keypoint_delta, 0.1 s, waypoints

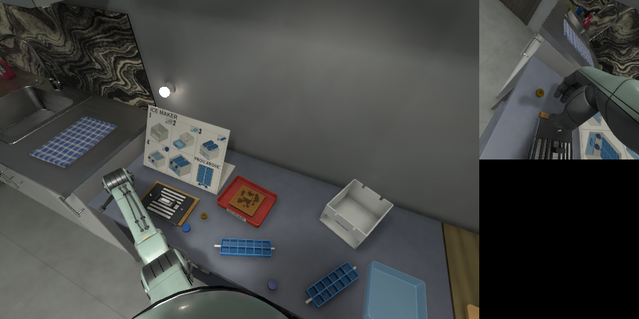R -458 798 544, 11 98 17, -76 -3 65, 40, tips 20 26 148, 31 86 150, 8 84 150, -14 48 79. Base. Head -18 47. Camera 881, 0 73 68, 100 0 0

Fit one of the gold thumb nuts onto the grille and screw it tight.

R477508513477503480493504474t500509499i500496500m500496499r500500498 B500500500 E505500
